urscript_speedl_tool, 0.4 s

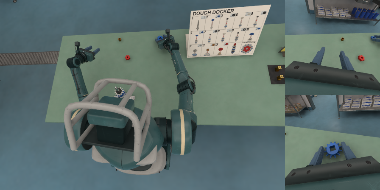R -8 1058 769, -38 53 76, 90 1 44, 56. L -451 946 646, 31 55 78, 93 1 -38, 48. Base. Camera 1074, -12 94 31, 99 13 0

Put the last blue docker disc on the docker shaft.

speedl(in_tool([0.061, -0.031, -0.083, 0.11, 0.00, -0.06]), a=5) # right
rq_move(147) # right
speedl(in_tool([0.000, 0.000, 0.000, 0.00, 0.00, 0.00]), a=5) # left
rq_move(143) # left
set_base([0.000, 0.000, 0.000])
